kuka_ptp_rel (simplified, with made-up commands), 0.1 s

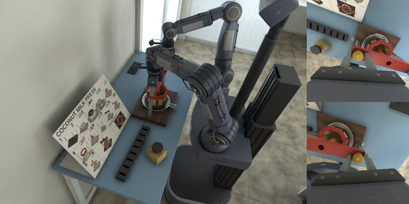R joints -35 10 -23 105 -17 72 6, 388 -193 228, 0 0 -100, 22 -98 0, 41. L joints -20 28 19 92 -25 76 52, 418 34 228, 0 0 -100, 10 -100 0, 41. Torso joints 476. Base. Camera 303 865 1005, 9 -69 -72, -98 -19 7

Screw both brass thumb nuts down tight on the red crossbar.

R: PTP_REL {A1 0.78, A2 -0.15, A3 0.70, A4 0.08, A5 -0.20, A6 0.03, A7 -10.00}
L: PTP_REL {A1 -1.86, A2 -0.09, A3 -2.49, A4 -0.13, A5 1.15, A6 -0.25, A7 11.33}
